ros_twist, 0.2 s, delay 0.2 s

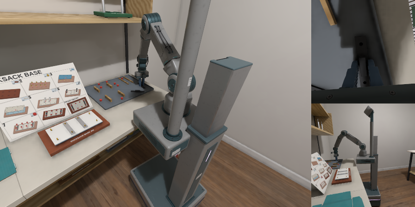R 576 -89 18, 0 1 -100, -5 -100 -1, 19. Base. Camera -375 513 593, 64 -53 -56, -59 -80 8

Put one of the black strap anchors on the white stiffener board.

twist: {linear: {x: -0.089, y: 0.176, z: 0.104}, angular: {x: -0.03, y: 0.01, z: 0.10}}
gripper: {position: 0.000}
cmd_vel: {linear: {x: 0.000, y: 0.000}, angular: {z: 0.00}}
